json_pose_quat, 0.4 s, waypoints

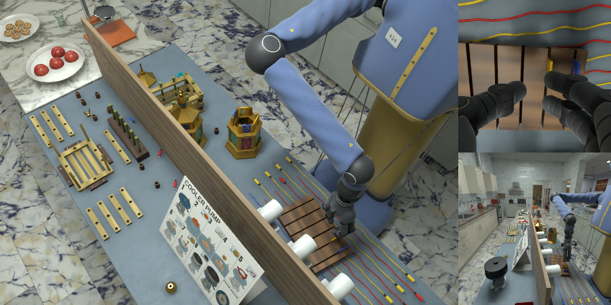R 573 271 925, -1 5 -100, 8 100 5, 18, tips 0 -21 177, 15 19 178, -15 20 178. Base. Camera 1184 537 2202, -30 -47 -83, -85 53 0
{"arm": {"position": [0.573, 0.271, 0.925], "rotation": [0.006, -0.038, -0.999, -0.026], "gripper": 0.018, "thumb": [0.000, -0.021, 0.177], "index": [0.015, 0.019, 0.178], "middle": [-0.015, 0.020, 0.178]}, "base": [0.000, 0.000, 0.000]}

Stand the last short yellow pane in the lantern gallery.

{"arm": {"position": [0.571, 0.301, 0.887], "rotation": [0.000, -0.044, -0.999, -0.027]}}
